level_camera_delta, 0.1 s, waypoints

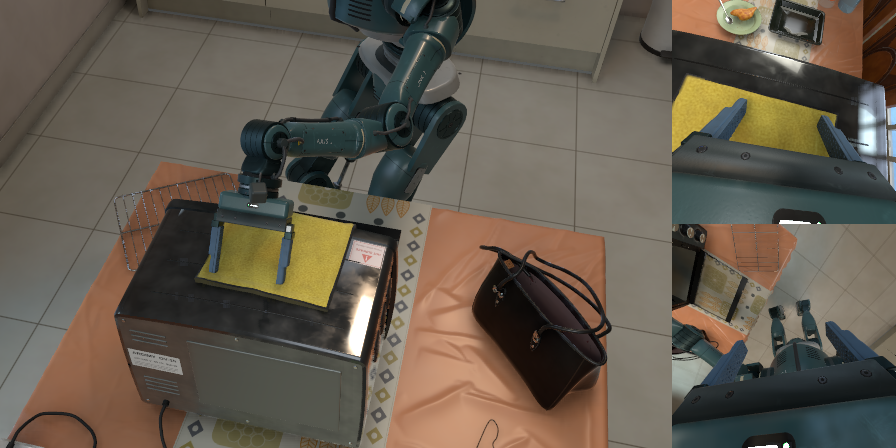R -152 666 1412, 0 100 0, -54 0 84, 110. L -123 962 782, -13 75 -65, -98 0 21, 99. Camera 2041, 1 74 68, 100 -2 0

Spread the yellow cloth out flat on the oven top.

R500500498500500500500 L495505465502500500501
